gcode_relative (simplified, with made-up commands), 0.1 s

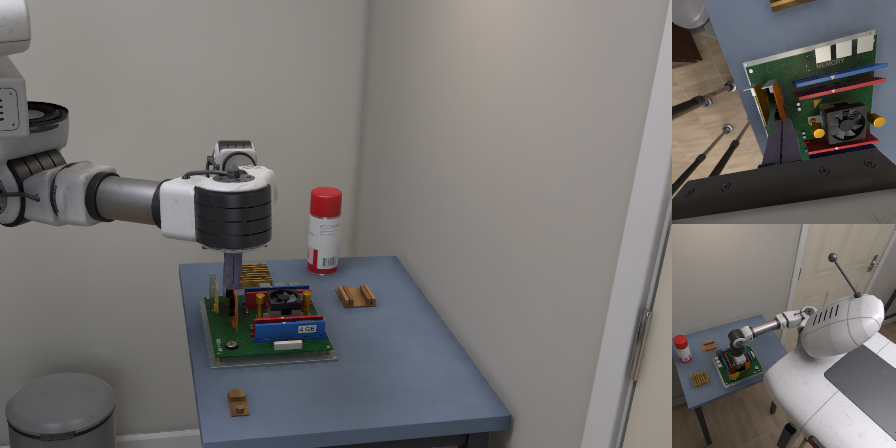R 577 43 89, 0 0 -100, 97 -24 0, 0. Base. Camera 99 -1207 725, 44 82 -36, 89 -46 6

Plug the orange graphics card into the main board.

G91 G1 X-0.1 Y0.0 Z-4.2 A0.0 B0.0 C0.0 S0.0
